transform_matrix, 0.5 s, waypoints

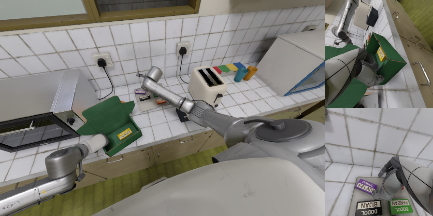R 793 -169 83, 16 34 -93, 91 -42 0, 31, tips 13 18 134, 16 84 136, 7 47 80, -11 44 71. L 467 176 63, 48 15 -87, -30 95 0, 0, tips 17 -38 134, 18 -58 135, 7 -49 67, -12 -47 60. Base. Head -23 53. Camera 123 -29 693, 55 -24 -80, -39 -92 0
right matrix: 0.389 0.908 0.158 0.793 0.840 -0.420 0.343 -0.169 0.378 0.000 -0.926 0.083; gripper: 0.031; thumb: 0.013 0.018 0.134; index: 0.016 0.084 0.136; middle: 0.007 0.047 0.080; ring: -0.011 0.044 0.071
left matrix: -0.827 -0.297 0.477 0.467 -0.257 0.955 0.148 0.176 -0.499 0.000 -0.867 0.063; gripper: 0.000; thumb: 0.017 -0.038 0.134; index: 0.018 -0.058 0.135; middle: 0.007 -0.049 0.067; ring: -0.012 -0.047 0.060
base: 0.000 0.000 0.000
head: -0.401 0.921

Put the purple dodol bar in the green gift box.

right matrix: 0.394 0.905 0.162 0.810 0.839 -0.426 0.339 -0.133 0.375 0.003 -0.927 0.021; gripper: 0.032; ring: -0.011 0.043 0.071
left matrix: -0.828 -0.297 0.476 0.468 -0.257 0.955 0.149 0.176 -0.499 0.001 -0.867 0.063; thumb: 0.015 -0.062 0.124; index: 0.022 -0.038 0.126
head: -0.400 0.921
